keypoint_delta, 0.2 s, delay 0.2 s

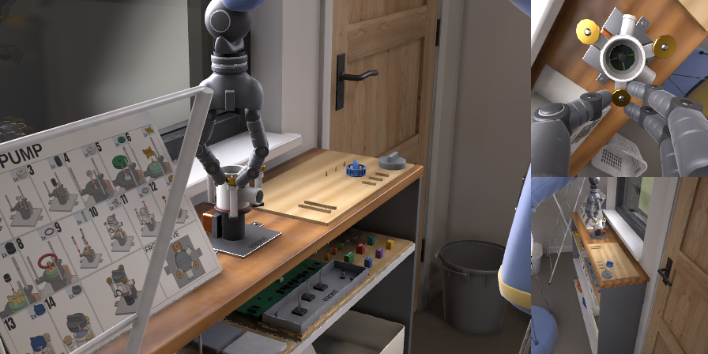R -58 422 1290, 1 100 0, 100 -1 3, 17, tips 0 -21 177, 15 19 179, -15 17 178. Camera 1427, 0 32 95, 100 0 0

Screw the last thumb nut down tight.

R500500500517501500483501499t500528486i500475489m500481491
